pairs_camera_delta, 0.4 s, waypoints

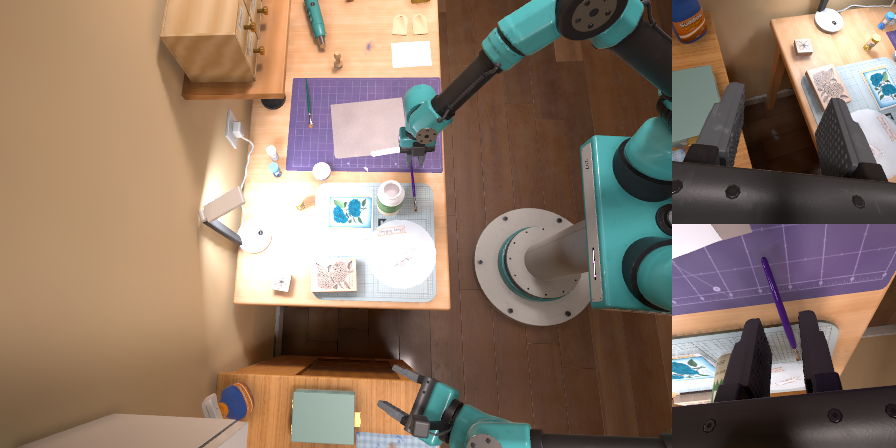R 229 -190 1134, 8 57 82, 100 -4 -7, 24. L 107 299 708, -77 -24 60, 43 -88 20, 56. Camera 1118, -7 -25 -97

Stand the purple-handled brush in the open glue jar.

R: position x=-1 y=+8 z=+37 grip=-6 | L: position x=+0 y=+0 z=+0
